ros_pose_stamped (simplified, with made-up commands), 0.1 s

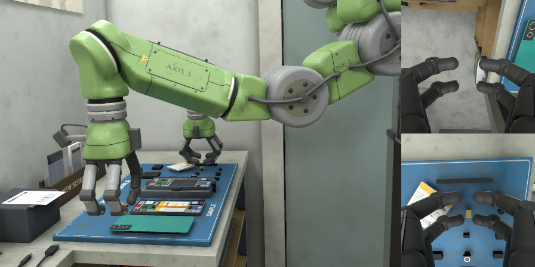R 426 -240 35, 0 -25 -97, -100 0 0, 12, tips 18 -14 131, 18 14 131, -18 13 131, -18 -14 131. L 456 334 110, 0 0 -100, 2 -100 0, 25, tips 18 21 130, 18 -20 131, -18 -20 130, -18 21 131. Base. Camera 195 910 349, 19 -96 -19, -98 -19 -5
right_pose: {position: {x: 0.4259, y: -0.2402, z: 0.0346}, orientation: {x: 0.701, y: -0.703, z: 0.088, w: 0.087}}
right_gripper: {position: 0.0120}
right_thumb: {thumb_x: 0.0184, thumb_y: -0.0143, thumb_z: 0.1307}
right_index: {index_x: 0.0184, index_y: 0.0138, index_z: 0.1307}
right_middle: {middle_x: -0.0184, middle_y: 0.0135, middle_z: 0.1307}
right_ring: {ring_x: -0.0184, ring_y: -0.0136, ring_z: 0.1307}
left_pose: {position: {x: 0.4562, y: 0.3342, z: 0.1097}, orientation: {x: 1.000, y: 0.012, z: 0.001, w: 0.000}}
left_gripper: {position: 0.0249}
left_thumb: {thumb_x: 0.0184, thumb_y: 0.0208, thumb_z: 0.1305}
left_index: {index_x: 0.0184, index_y: -0.0201, index_z: 0.1305}
left_middle: {middle_x: -0.0184, middle_y: -0.0204, middle_z: 0.1304}
left_ring: {ring_x: -0.0184, ring_y: 0.0206, ring_z: 0.1305}
base: {forward: 0.0000, left: 0.0000, turn_left: 0.000}

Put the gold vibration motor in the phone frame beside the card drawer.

right_pose: {position: {x: 0.4254, y: -0.2407, z: 0.0311}, orientation: {x: 0.698, y: -0.705, z: 0.084, w: 0.090}}
right_gripper: {position: 0.0122}
right_thumb: {thumb_x: 0.0184, thumb_y: -0.0141, thumb_z: 0.1300}
right_index: {index_x: 0.0184, index_y: 0.0137, index_z: 0.1309}
right_middle: {middle_x: -0.0184, middle_y: 0.0138, middle_z: 0.1308}
right_ring: {ring_x: -0.0184, ring_y: -0.0136, ring_z: 0.1309}
left_pose: {position: {x: 0.4560, y: 0.3339, z: 0.1099}, orientation: {x: 1.000, y: 0.012, z: 0.002, w: 0.000}}
left_gripper: {position: 0.0245}
left_thumb: {thumb_x: 0.0184, thumb_y: 0.0199, thumb_z: 0.1308}
left_index: {index_x: 0.0184, index_y: -0.0202, index_z: 0.1303}
left_middle: {middle_x: -0.0184, middle_y: -0.0208, middle_z: 0.1303}
left_ring: {ring_x: -0.0184, ring_y: 0.0205, ring_z: 0.1304}
